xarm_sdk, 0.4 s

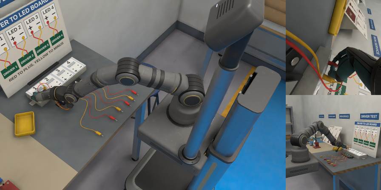R 668 288 48, 82 -27 -50, 36 93 10, 0, tips 12 30 89, 16 47 91, 6 38 53. Base. Camera -154 730 1117, 32 -54 -78, -81 -58 7
arm.set_servo_cartesian([668.1, 287.8, 47.6, 168.7, 59.5, 148.8])
arm.set_gripper_position(0)
arm.move_thumb(12.4, 30.0, 89.2)
arm.move_index(15.5, 47.3, 90.9)
arm.move_middle(5.8, 37.9, 52.9)
base.move(0.0, 0.0, 0.0)

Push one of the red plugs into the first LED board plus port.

arm.set_servo_cartesian([668.4, 288.0, 51.4, 169.8, 59.5, 149.7])
arm.move_thumb(15.0, 33.6, 87.7)
arm.move_index(16.4, 41.7, 88.7)
arm.move_middle(5.8, 38.4, 52.3)
base.move(-0.1, 0.0, 0.0)
